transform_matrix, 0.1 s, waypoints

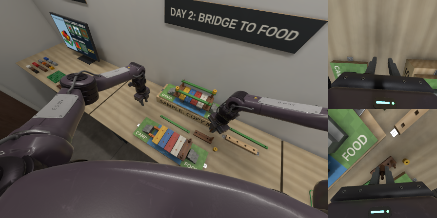R 439 -255 101, 0 -1 -100, -86 -51 0, 14. L 599 221 91, 0 0 -100, 90 -44 0, 33. Base. Head 8 56. Camera 128 9 746, 55 8 -83, 13 -99 0
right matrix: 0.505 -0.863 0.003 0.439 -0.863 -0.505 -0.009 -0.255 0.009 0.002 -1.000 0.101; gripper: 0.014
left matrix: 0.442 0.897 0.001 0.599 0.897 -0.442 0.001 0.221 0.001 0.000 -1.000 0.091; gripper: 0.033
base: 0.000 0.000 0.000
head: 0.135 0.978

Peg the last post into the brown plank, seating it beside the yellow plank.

right matrix: 0.504 -0.864 0.008 0.445 -0.864 -0.504 0.001 -0.188 0.003 -0.007 -1.000 0.075; gripper: 0.000
left matrix: 0.443 0.896 0.004 0.598 0.896 -0.443 0.002 0.221 0.003 0.003 -1.000 0.090
head: 0.126 0.982
